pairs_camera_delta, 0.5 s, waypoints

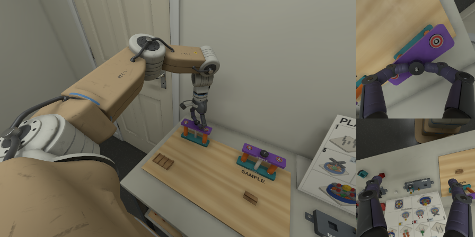R 388 218 111, 0 78 62, -67 -46 58, 126, tips 0 -74 146, 0 74 147. L 91 30 672, 1 78 63, -36 -58 73, 24, tips 0 22 128, 0 -18 129. Base. Head 48 39. Camera 549, 0 -78 -63

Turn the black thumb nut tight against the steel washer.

R: position x=+0 y=+0 z=+0 | L: position x=+0 y=+1 z=+1 rotation rx=-0.1 ry=-0.5 rz=-0.3 grip=+29 thumb thumb_x=+0 thumb_y=+13 thumb_z=+4 index index_x=+0 index_y=-16 index_z=+3 | base forward=+0 left=+0 turn_left=+0.0
